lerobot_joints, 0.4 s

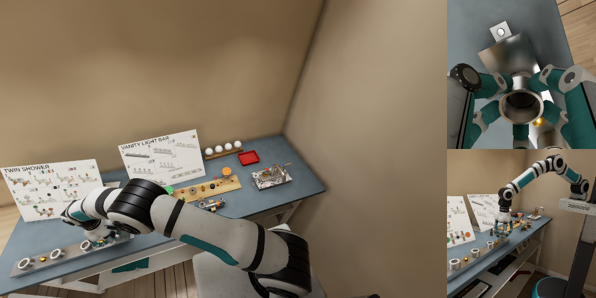R joints -58 64 65 0 50 -44, 416 575 71, 0 0 -100, -21 98 0, 39, tips 0 -28 146, 26 -9 146, 16 22 146, -17 22 146, -26 -9 146. Torso joints 863. Base. Camera 19 167 910, 66 -21 -72, -30 -95 0
{"j1.pos": -58.2, "j2.pos": 63.9, "j3.pos": 65.4, "j4.pos": -0.2, "j5.pos": 50.4, "j6.pos": -43.9, "grip.pos": 24, "thumb_x.pos": 0.0, "thumb_y.pos": -27.5, "thumb_z.pos": 145.9, "index_x.pos": 25.7, "index_y.pos": -9.2, "index_z.pos": 145.7, "middle_x.pos": 16.0, "middle_y.pos": 21.8, "middle_z.pos": 146.1, "ring_x.pos": -16.7, "ring_y.pos": 21.7, "ring_z.pos": 146.1, "little_x.pos": -26.3, "little_y.pos": -9.0, "little_z.pos": 145.7, "t1.pos": 863.3, "forward.pos": 0.0, "left.pos": 0.0, "turn_left.pos": 0.0}

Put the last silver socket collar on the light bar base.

{"j1.pos": -58.2, "j2.pos": 64.4, "j3.pos": 65.1, "j4.pos": -0.2, "j5.pos": 50.1, "j6.pos": -43.9, "grip.pos": 15, "thumb_x.pos": -1.0, "thumb_y.pos": -15.7, "thumb_z.pos": 140.9, "index_x.pos": 13.0, "index_y.pos": -5.3, "index_z.pos": 139.9, "middle_x.pos": 9.0, "middle_y.pos": 11.0, "middle_z.pos": 140.4, "ring_x.pos": -9.9, "ring_y.pos": 10.7, "ring_z.pos": 140.1, "little_x.pos": -11.3, "little_y.pos": -6.0, "little_z.pos": 138.8, "t1.pos": 863.3, "forward.pos": 0.0, "left.pos": 0.1, "turn_left.pos": 0.0}
